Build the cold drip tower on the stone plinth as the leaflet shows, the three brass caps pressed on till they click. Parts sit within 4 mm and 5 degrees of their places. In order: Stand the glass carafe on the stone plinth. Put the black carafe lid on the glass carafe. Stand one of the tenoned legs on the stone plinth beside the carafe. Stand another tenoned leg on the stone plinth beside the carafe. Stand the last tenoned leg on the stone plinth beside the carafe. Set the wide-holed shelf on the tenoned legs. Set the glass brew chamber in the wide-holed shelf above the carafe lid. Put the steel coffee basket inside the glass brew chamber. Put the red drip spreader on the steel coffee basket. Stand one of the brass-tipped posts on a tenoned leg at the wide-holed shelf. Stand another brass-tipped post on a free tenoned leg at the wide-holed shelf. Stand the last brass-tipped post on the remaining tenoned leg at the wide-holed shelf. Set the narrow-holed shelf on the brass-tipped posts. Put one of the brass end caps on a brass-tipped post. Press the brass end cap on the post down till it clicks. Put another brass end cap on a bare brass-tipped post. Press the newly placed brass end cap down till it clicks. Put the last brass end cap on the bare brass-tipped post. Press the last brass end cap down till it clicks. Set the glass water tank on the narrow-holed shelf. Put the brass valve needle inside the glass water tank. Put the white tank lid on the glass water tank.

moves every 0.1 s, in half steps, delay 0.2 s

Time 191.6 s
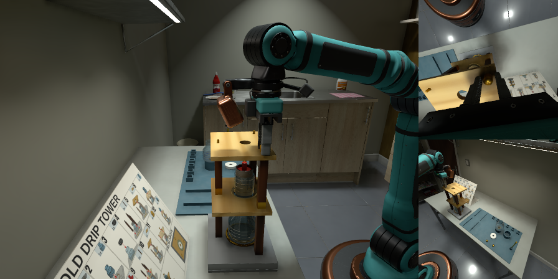C520 R531558394501600500500500400030

R504470502
R502464502
R502468502
hold
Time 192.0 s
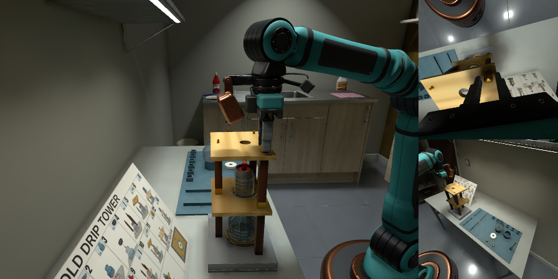C520 R532555395501600500500500400030

hold
hold
R502496500500500500470
hold
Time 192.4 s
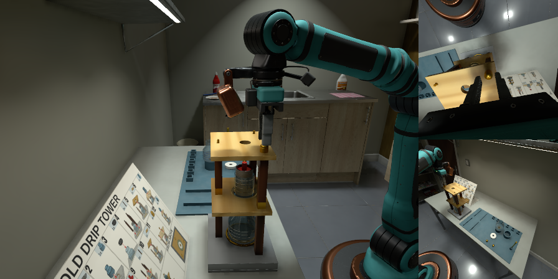C520 R532552395501600500500500400030

hold
hold
R504498502
R504502502
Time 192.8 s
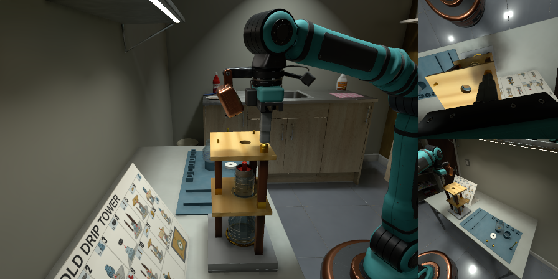C520 R531552394501600500500500400000

R502506502
R502510502
R502512502
R502516502
R502520502
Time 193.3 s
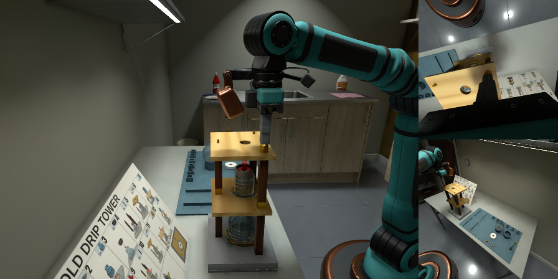C520 R531553394501600500500500400000

R500526502
R500528502
R500528502
hold
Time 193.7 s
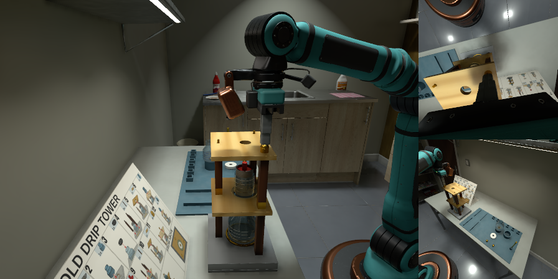C520 R532553395501600500500500400000

hold
R500504500
R500478502
R502440510
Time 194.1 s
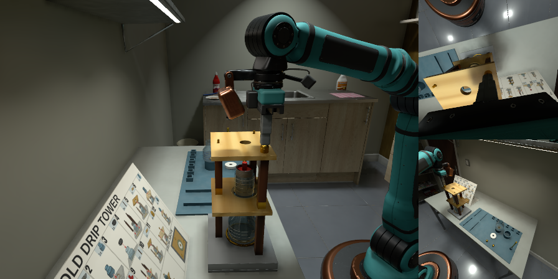C520 R532553395501600500500500400000

R508406526
R512406556
R512436586500502500500
R512478612500504500500
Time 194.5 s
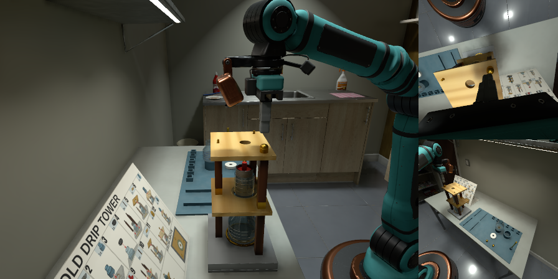C520 R532544397501600500500500400000

R514512626500506500500
R513536630500506500500
R514550628500506500500
R514556628
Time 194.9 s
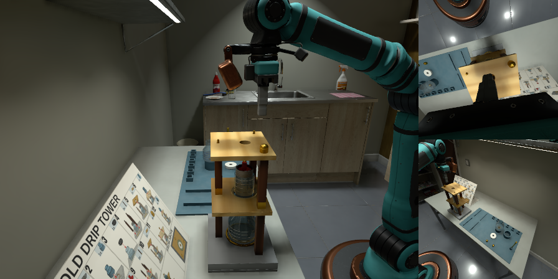C520 R533541415501600500498500400000

R513560628500506502540
R513560628502506502540
R514560627502508502538
R514560627502508500500
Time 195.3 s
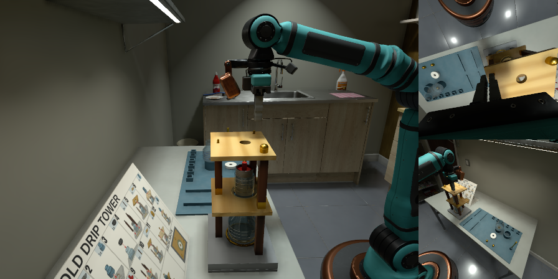C520 R535551436501600499495499400017

R513562627502508500500
R513562625502506500500
R514560625502506502500
R513560625500508502500
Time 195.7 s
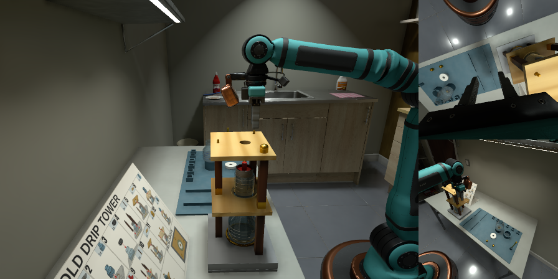C520 R537562457501600499490499400044

R512560627500508500500
R512560628502508500500
R511562626502508500500
R513560625502508500500
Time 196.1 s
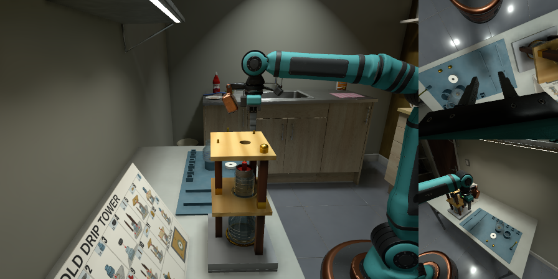C520 R539572478501600499486499401044

R512562626
R512560626502506502500
R511562624502506502500
R511566620502508502500
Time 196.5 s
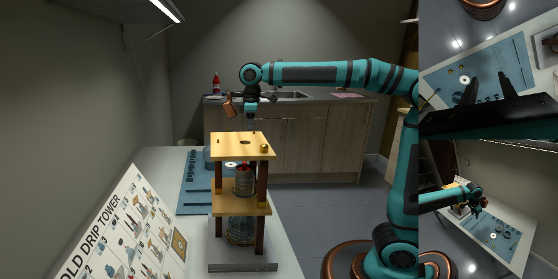C520 R540582499501600499482499402044

R511574616
R510586606502506500500
R509598594502506500500
R508612578
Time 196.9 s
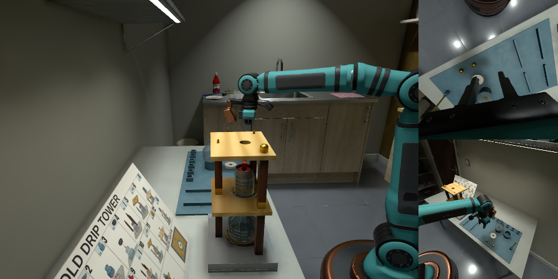C520 R542594519500600499478499402044

R507618562500504500500
R506614542
R504602526
R503580512502502501500
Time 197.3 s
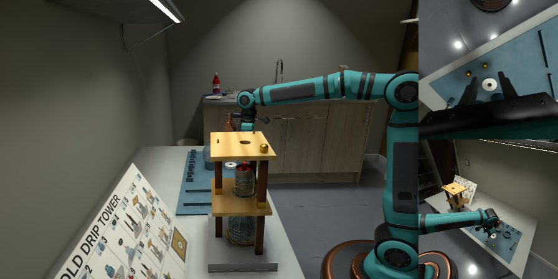C520 R543613533501600499475499403044

R501558504
R502532499
R501514498500500500500
hold
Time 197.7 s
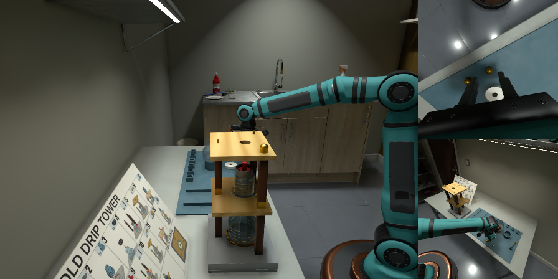C520 R543627535500600500474500403044

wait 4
R501496498
R501496496
hold
hold
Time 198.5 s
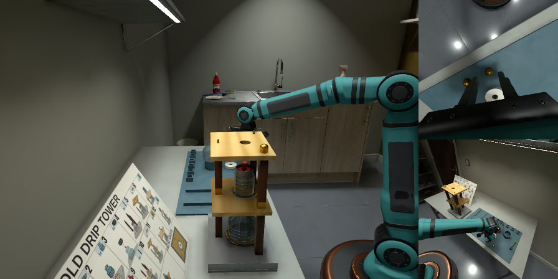C520 R543628535500600499474500403044

hold
R499512498
R499526496
R499540496
R501544498
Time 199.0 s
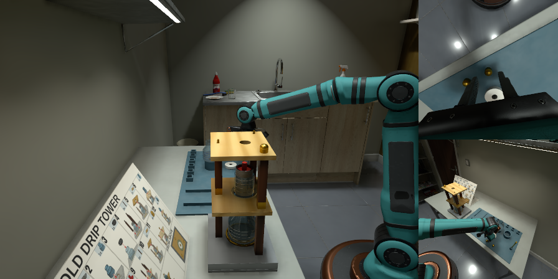C520 R543628535500600499474500403044

R501540498
R502530499
hold
R501506498
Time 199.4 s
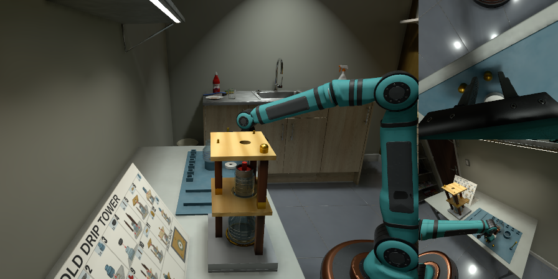C520 R543635535500600499474500403044

R501500498
R501498498500500500460
R501498498500500500460
R502498499500500500468
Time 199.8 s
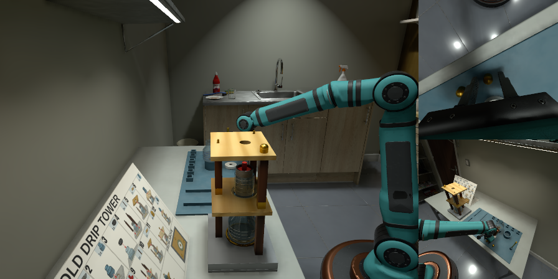C520 R543638535500600499474499403044

hold
R502494499
R501472498
R501444498
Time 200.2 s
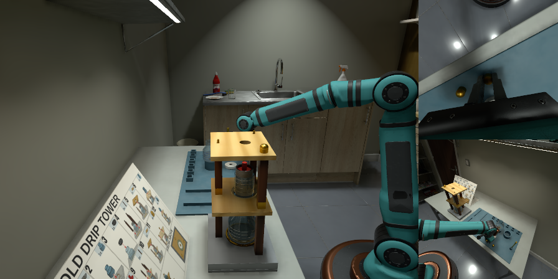C520 R543638535501600499474499403019

R500406494
R499380490
R494362477
R490360463
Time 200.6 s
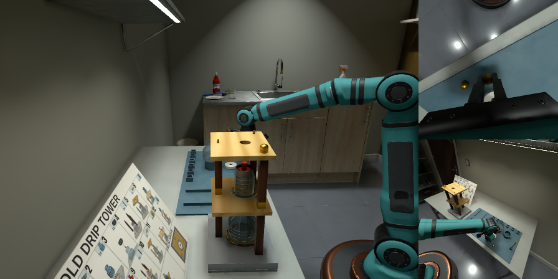C520 R543628534500600499474499403019

R483368443
R478376427
R474388410
R470402396
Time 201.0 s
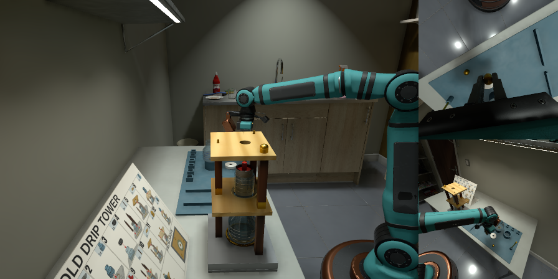C520 R541606528501600500474500403019

R467416385
R465426377
R464430373
R464434373
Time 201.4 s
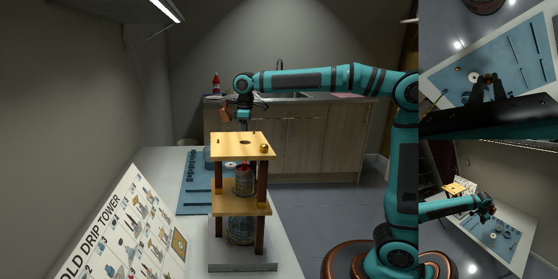C520 R535590511501600500474500403019

R464434373
R462436374
R462434374
R462434374
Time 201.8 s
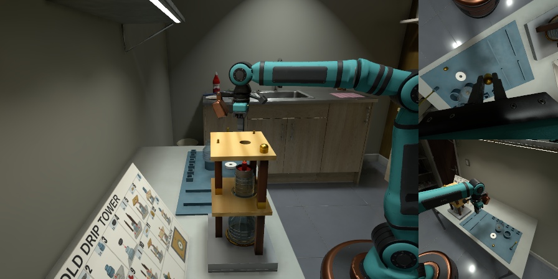C520 R529579490501600500474500403019

R464434373
R464436373
R462436374
R462436374
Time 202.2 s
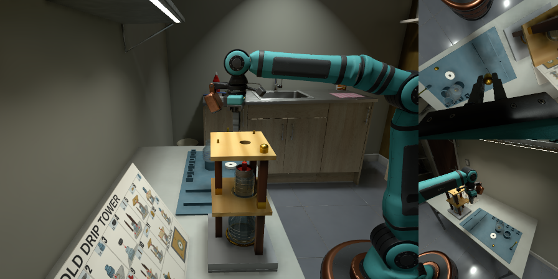C520 R523568469501600500474500403019

R463434375
R464434375
R463434375
R462438374499500498500
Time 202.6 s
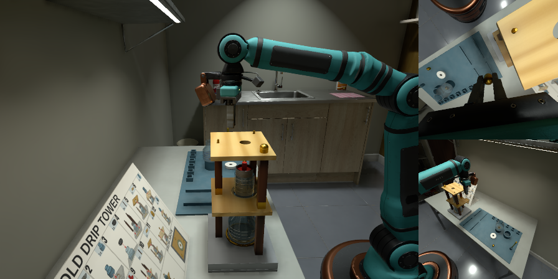C520 R516558448501600500474500403019

R464448373
R464462375
R469490390
R475516414
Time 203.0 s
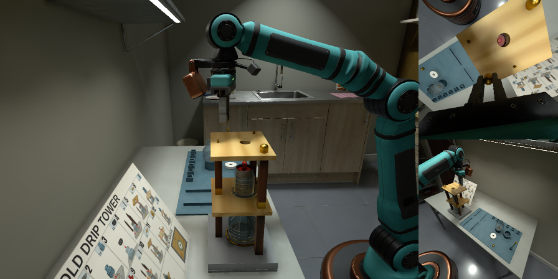C520 R509548426501600500474501403019

R486536446
R495540472
R500528492
hold
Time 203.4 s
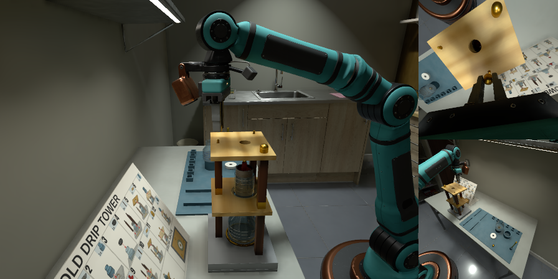C520 R505551412502600500474501403019

hold
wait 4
R503496505
hold
hold
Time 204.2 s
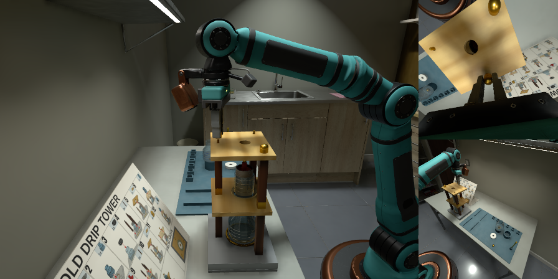C520 R505554412502600500474500403019

hold
hold
R503500503
R503504503
R503508503
